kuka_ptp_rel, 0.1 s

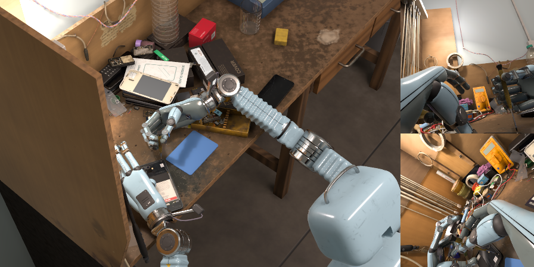R joints 92 37 -12 50 109 -72 41, 784 -2 861, -53 85 5, 80 52 -29, 4, tips 17 76 127, 24 94 124, 7 100 128, -11 108 123, -28 111 106. L joints 63 51 -22 109 0 -35 81, 791 80 822, 59 -55 -60, -73 -6 -68, 108, tips 15 -30 126, 25 -155 128, 6 -155 127, -9 -63 72, -21 -61 62. Torso joints 70. Camera 79 683 2145, 39 -47 -79, -77 -64 0

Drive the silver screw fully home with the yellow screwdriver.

R: PTP_REL {A1 0.04, A2 -0.05, A3 0.00, A4 -0.18, A5 0.00, A6 -0.03, A7 -0.14}
R: GRIP(0.0)
